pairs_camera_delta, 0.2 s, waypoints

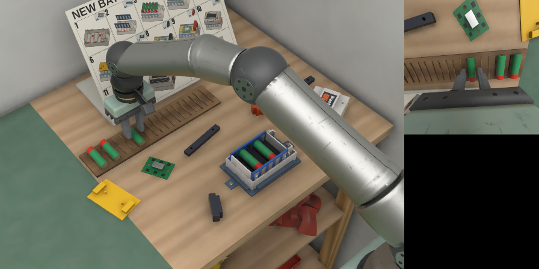R -164 -12 1376, 0 66 75, -77 48 -42, 26. Base. Camera 1065, 0 -66 -75

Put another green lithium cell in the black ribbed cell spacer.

position x=+0 y=+7 z=+8 rotation rx=+0.6 ry=+0.0 rz=+0.7 grip=-13 | base forward=+0 left=-1 turn_left=+0.0
